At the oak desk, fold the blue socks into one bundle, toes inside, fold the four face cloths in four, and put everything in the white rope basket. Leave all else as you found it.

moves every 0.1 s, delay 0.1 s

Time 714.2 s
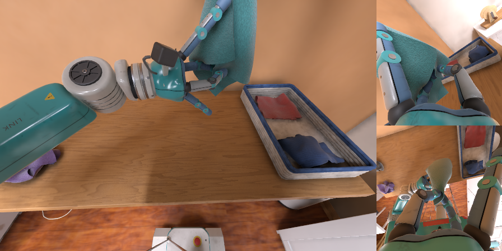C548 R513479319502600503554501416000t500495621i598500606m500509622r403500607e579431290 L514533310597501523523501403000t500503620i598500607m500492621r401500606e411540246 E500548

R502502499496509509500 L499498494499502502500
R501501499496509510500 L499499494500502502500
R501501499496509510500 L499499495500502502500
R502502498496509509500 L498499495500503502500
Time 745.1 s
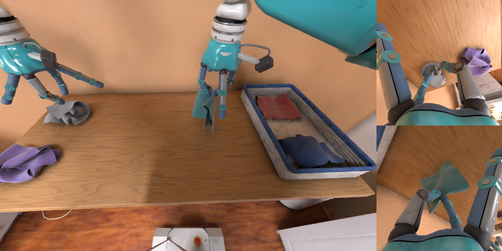C548 R516553325496600503400496498002t500496622i598500606m500511623r402500607e576514283 L416553320500600500534500406028t500512623i598500607m500471623r401500606e381450281 E500548

R516497515501500501500
R512498512
R510498509
R506498504
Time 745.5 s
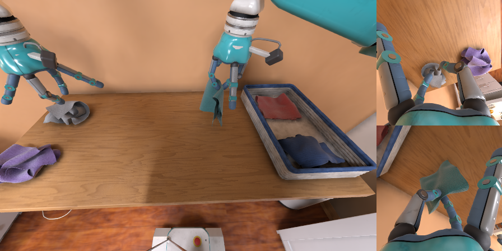C548 R523553332495600504400495497002t500496622i598500606m500511623r402500607e580511284 L416553320500600500534500406028t500512623i598500607m500471623r401500606e381450281 E500548

hold
hold
hold
hold
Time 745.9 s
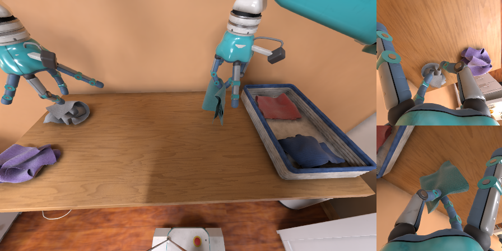C548 R524553333495600504400495497002t500496622i598500606m500511623r402500607e580511284 L416553320500600500534500406028t500512623i598500607m500471623r401500606e381450281 E500548

hold
R499499499
hold
hold
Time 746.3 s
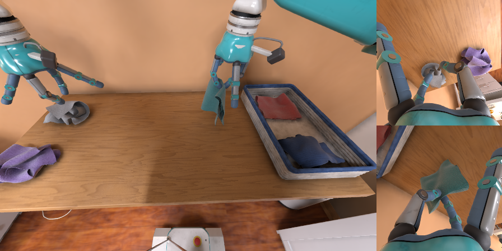C548 R524553333495600504400495497002t500496622i598500606m500511623r402500607e580511284 L416553320500600500534500406028t500512623i598500607m500471623r401500606e381450281 E500548

hold
hold
hold
hold
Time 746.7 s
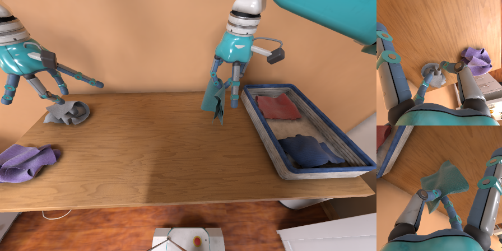C548 R524553333495600504400495497002t500496622i598500606m500511623r402500607e580511284 L416553320500600500534500406028t500512623i598500607m500471623r401500606e381450281 E500548

hold
hold
hold
hold
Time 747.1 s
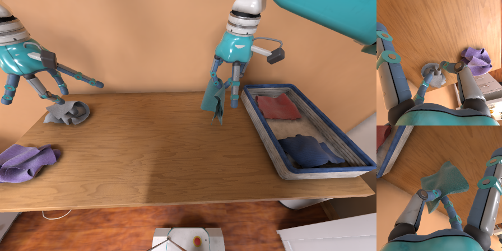C548 R524553333495600504400495497002t500496622i598500606m500511623r402500607e580511284 L416553320500600500534500406028t500512623i598500607m500471623r401500606e381450281 E500548

hold
hold
hold
hold
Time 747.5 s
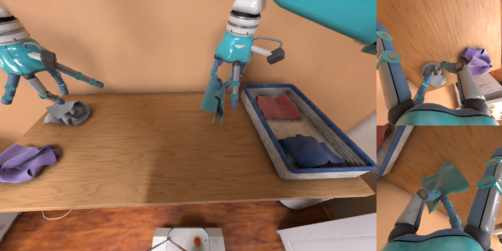C548 R524553333495600504400495497002t500496622i598500606m500511623r402500607e580511284 L416553320500600500534500406028t500512623i598500607m500471623r401500606e381450281 E500548

R502499502
R505499505
R508499508501500501500
R510500510
R513501512501500500500
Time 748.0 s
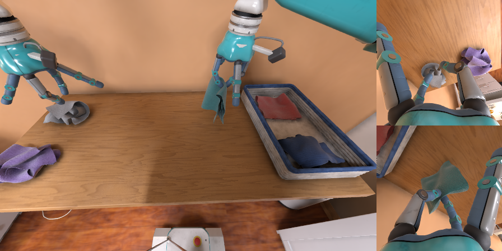C548 R525553335494600504400494497002t500496622i598500606m500511623r402500607e581510284 L416553320500600500534500406028t500512623i598500607m500471623r401500606e381450281 E500548

R515501513
R516502512501500500500
R516503511501500501500
R516504510502500501500
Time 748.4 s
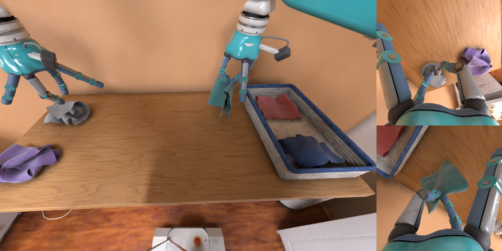C548 R532554341494600505400494497002t500496622i598500606m500511623r402500607e583509285 L416553320500600500534500406028t500512623i598500607m500471623r401500606e381450281 E500548

R516504507
R516504505501500501500
R517504505501499502500
R518506504501499504500
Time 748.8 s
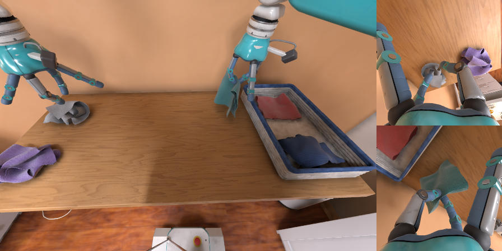C548 R539557344493599507400493497002t500496622i598500606m500511623r402500607e587509284 L416553320500600500534500406028t500512623i598500607m500471623r401500606e381450281 E500548

R518507503500500506500
R519508502500500506500
R519507501500499507500
R519508500500499508500
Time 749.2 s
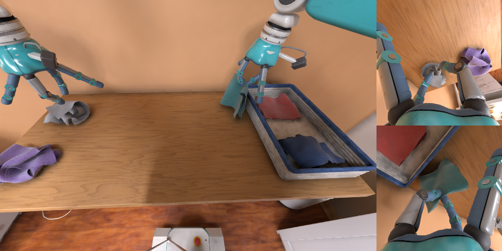C548 R547561346484598507401484496002t500496622i598500606m500512623r402500607e594511280 L416553320500600500534500406028t500512623i598500607m500471623r401500606e381450281 E500548

R518508500500500510500
R519508500500500510500
R519507500500499510500
R518507500500499510500
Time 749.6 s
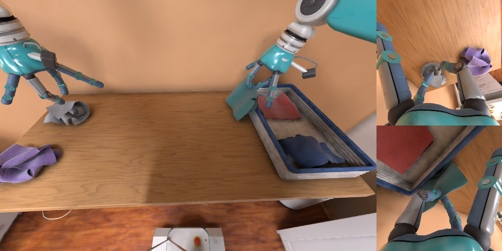C548 R555565347470595507405470495002t500496622i598500606m500512623r402500607e599513276 L416553320500600500534500406028t500512623i598500607m500471623r401500606e381450281 E500548

R518508500500499510500
R519508500500499509500
R519508500500500509500
R519507499500500509500
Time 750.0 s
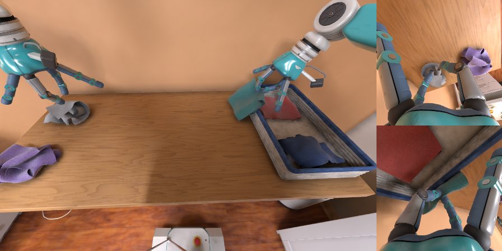C548 R562568347458590506410458494002t500496621i598500606m500512623r402500607e601514274 L416553320500600500534500406028t500512623i598500607m500471623r401500606e381450281 E500548

R519506499501499509500
R519506499
R519505499500500502500
R519504500
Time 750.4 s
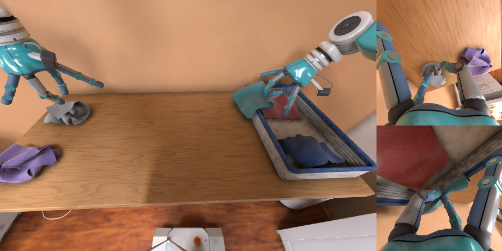C548 R570572347447585506415448493002t500496621i598500606m500512623r402500607e602514273 L416553320500600500534500406028t500512623i598500607m500471623r401500606e381450281 E500548

R519504500
R519503499500500499500
R519503499
R519503499500500499500
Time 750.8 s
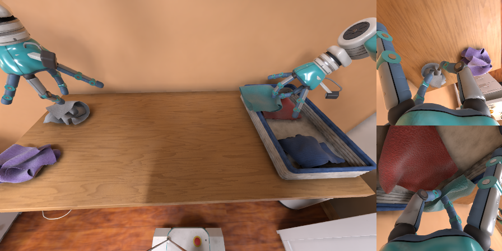C548 R579574347447584506415447493002t500496621i598500606m500512623r402500607e603512273 L416553320500600500534500406028t500512623i598500607m500471623r401500606e381450281 E500548

R519502499500500498500
R518501499500500498500
R515501499500500498500
R512500499
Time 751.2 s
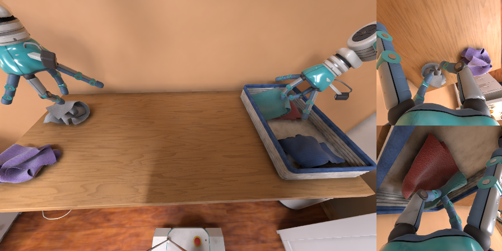C548 R587576347449586506414449493002t500496621i598500606m500512623r402500607e604510275 L416553320500600500534500406028t500512623i598500607m500471623r401500606e381450281 E500548

R509500499
hold
hold
R500498499
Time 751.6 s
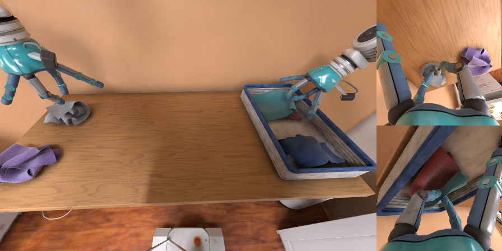C548 R591576347449586506414450494002t500496621i598500606m500512623r402500607e604509276 L416553320500600500534500406028t500512623i598500607m500471623r401500606e381450281 E500548

hold
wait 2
R502499500500500503500
R503500500500500507500
R502500499500499507500
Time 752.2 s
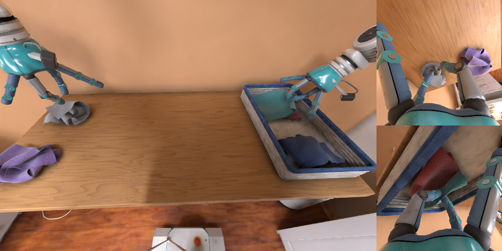C548 R591576347448585506415448494002t500496621i598500606m500512623r402500607e603508277 L416553320500600500534500406028t500512623i598500607m500471623r401500606e381450281 E500548

R500499499500499504500
R500498499500500502500
R500499498
hold
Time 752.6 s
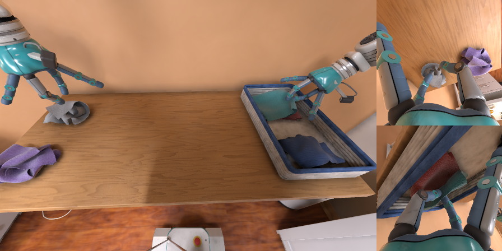C548 R592577347442581506419442493002t500496621i598500606m500512623r402500607e598502283 L416553320500600500534500406028t500512623i598500607m500471623r401500606e381450280 E500548

hold
hold
Rt500503498m500502498
Rm500509499
Rm500510499
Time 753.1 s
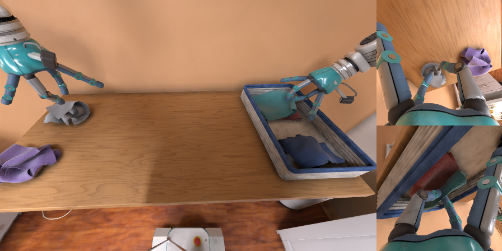C548 R592577347442581506419442493003t500497621i598500606m500513623r402500607e597502283 L416553320500600500534500406028t500512623i598500607m500471623r401500606e381450281 E500548

Rm500509500
hold
Rm500503501
hold
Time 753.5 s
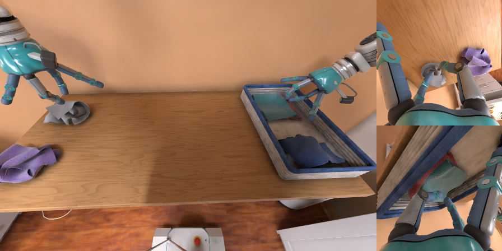C548 R592577347442581506419442493010t500499620i598500606m500523623r402500607e597502283 L416553320500600500534500406028t500512623i598500607m500471623r401500606e381450281 E500548

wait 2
R504496499500500499500e506504495
R508493499500500497500e513507490
R509488499500500495500e520510482
R508484498500501493500
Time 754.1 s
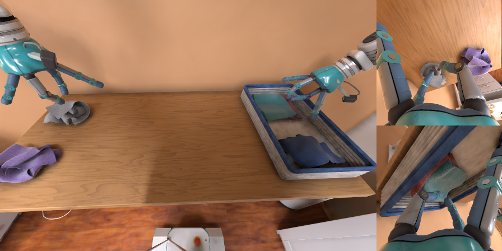C548 R593575347443582506418444493011t500499619i598500606m500523623r402500607e600504281 L416553320500600500534500406028t500512623i598500607m500471623r401500606e381450280 E500548

R505480495500501490500
R502476492501501487500
R497475490501501487500
R492476488500501488500
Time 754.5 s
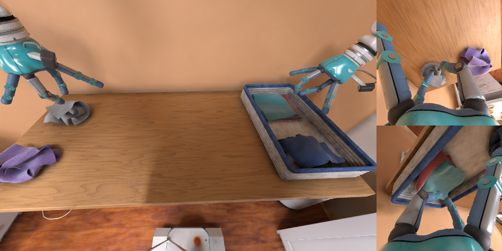C548 R596568346457590506410457494011t500499619i598500606m500523623r402500607e611508271 L416553320500600500534500406028t500512623i598500607m500471623r401500606e381450280 E500548

R488478486500501488500
R487479485500500488500
R487481484499500489500
R486482484498501491500
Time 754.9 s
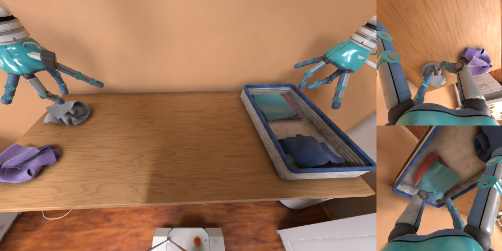C548 R592559340475596507403475495011t500499619i598500606m500523623r402500607e618507265 L416553320500600500534500406028t500512623i598500607m500471623r401500606e381450280 E500548

R485484484497501492500
R484486485497500493500
R484488486497500493500
R485490487497500494500
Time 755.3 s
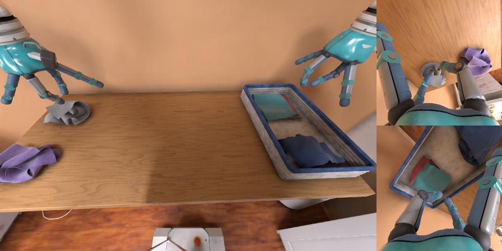C548 R586553334488599504401488497011t500499619i598500606m500523623r402500607e620506265 L416553320500600500534500406028t500512623i598500607m500471623r401500606e381450281 E500548

R488492490498500496500
R491495492499500497500
R495496495
hold
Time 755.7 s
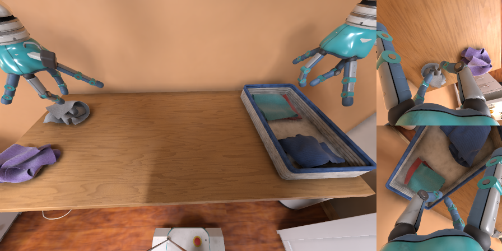C548 R581550329495600501400495497011t500499619i598500606m500523623r402500607e619505266 L416553320500600500534500406028t500512623i598500607m500471623r401500606e381450281 E500548

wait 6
R500499499
hold
hold
L495500498502501501500
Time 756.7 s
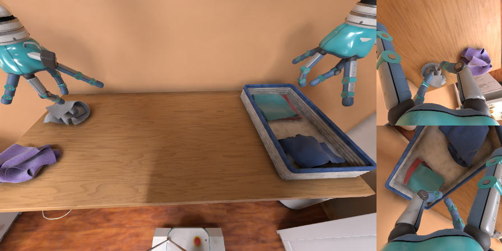C548 R581549329495600501400495497011t500499619i598500606m500523623r402500607e619505266 L416553320500600500534500406028t500512623i598500607m500471623r401500606e381450280 E500548

L490501497505502502500
L485503496507502502500
L480506495509503502500
L477509495510504503500e481508484
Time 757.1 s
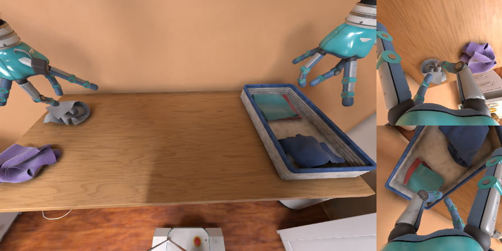C548 R581549329495600501400495497011t500499619i598500606m500523623r402500607e619505266 L411554319497600508531508405028t500512623i598500607m500471623r401500606e379449278 E500548

L476511495512505503500
L476514496513505504500
L478515497513505504500
L481516499513505503500
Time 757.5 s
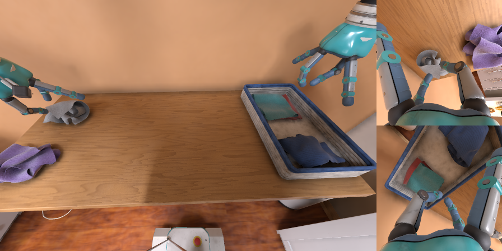C548 R581549329495600501400495497011t500499619i598500606m500523623r402500607e619505266 L401560318493596526524527407028t500512623i598500607m500471623r401500606e371453272 E500548

L482517501514504502500
L483520502514504502500
L485521503513504502500
L489518504511503502500
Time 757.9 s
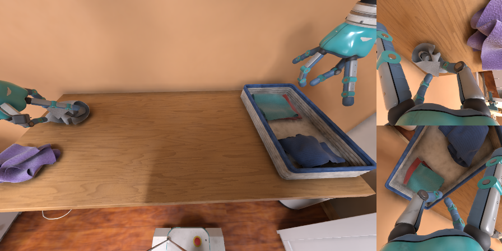C548 R581549329495600501400495497011t500499619i598500606m500523623r402500607e619505266 L393568319492589545517545412028t500512623i598500607m500471623r401500606e365462266 E500548

L494512504508502502500e494523490
L499510503506502501500e490529481
L497509502505501500500e487538470
L498509503505502500500e488543464
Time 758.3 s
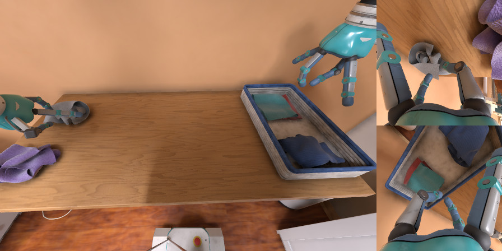C548 R581549329495600501400495497011t500499619i598500606m500523623r402500607e619505266 L391575321492584554513555417028t500512623i598500607m500471623r401500606e361474260 E500548

L497507503506502501500e493546462
L493505501505500501500e496537466
L493501500e498518481
L498499500e500506495
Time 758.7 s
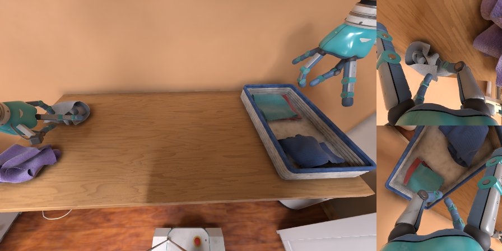C548 R581550329495600501400495497011t500499619i598500606m500523623r402500607e619505266 L388578322492580559511560421028t500512623i598500607m500471623r401500606e358492245 E500548

hold
hold
hold
Lt500498500m500491500
Lm500478502
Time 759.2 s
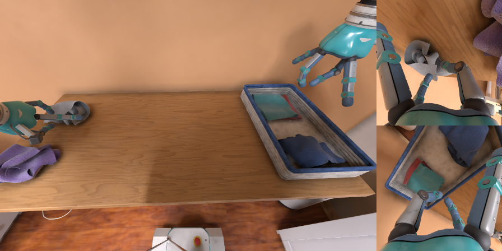C548 R581549329495600501400495497011t500499619i598500606m500523623r402500607e619505266 L388578322492580560511560421028t500512623i598500607m500470623r401500606e358493244 E500548

Lm500478501
Lm500478500
Lm500482498
Lm500486499
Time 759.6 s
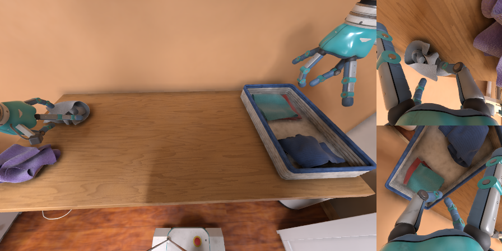C548 R581549329495600501400495497011t500499619i598500606m500523623r402500607e619505266 L388578322492580560511560421050t500510623i598500607m500447625r401500606e358493244 E500548

Lm500490499
hold
hold
hold
L499501500m500499500
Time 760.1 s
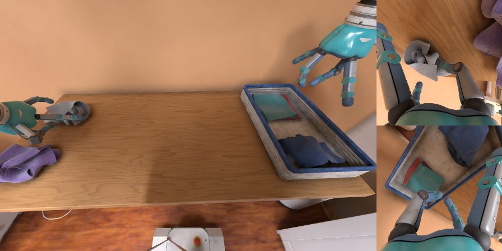C548 R581549329495600501400495497011t500499619i598500606m500523623r402500607e619505266 L388578322492580560511560421062t500510623i598500607m500435623r401500606e358493244 E500548

L497503501
L497505502500501500500
L496506503
L496506505500501501500
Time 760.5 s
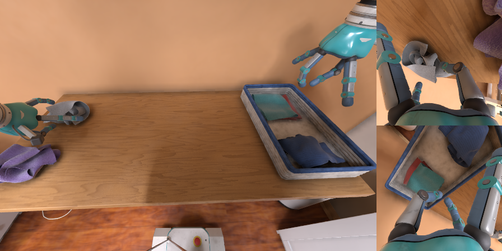C548 R581549329495600501400495497011t500499619i598500606m500523623r402500607e619505266 L387580323492580560510560421063t500510623i598500607m500434623r401500606e358494244 E500548

L496506506
L496505506500501500500
L497504507
L498502508500501500500
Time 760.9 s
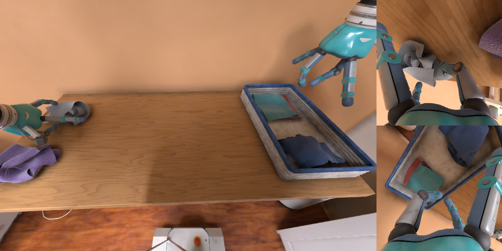C548 R581549329495600501400495497011t500499619i598500606m500523623r402500607e619505266 L386583325493580560509560421063t500510623i598500607m500434623r401500606e359495245 E500548

L498500508500501500500
L499500509
L499499510
L499498511
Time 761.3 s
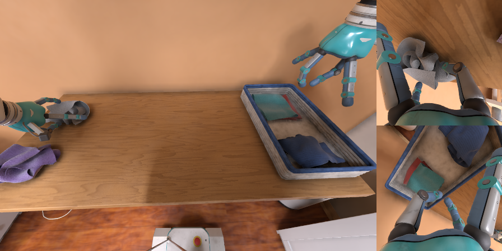C548 R581549329495600501400495497011t500499619i598500606m500523623r402500607e619505266 L385584330493580560508560420063t500510623i598500607m500434623r401500606e361496248 E500548

L499498511
L500497510
L500496508
L499493506
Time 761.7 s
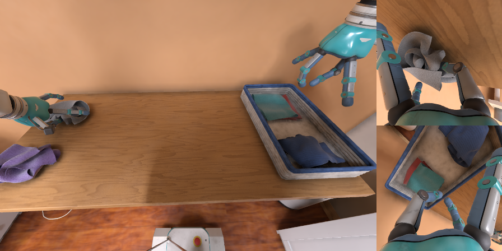C548 R581549329495600501400495497011t500499619i598500606m500523623r402500607e619505266 L385584334493580560508560420063t500510623i598500607m500434623r401500606e362496252 E500548

L500492503
L500491501
L500490500
L500490500
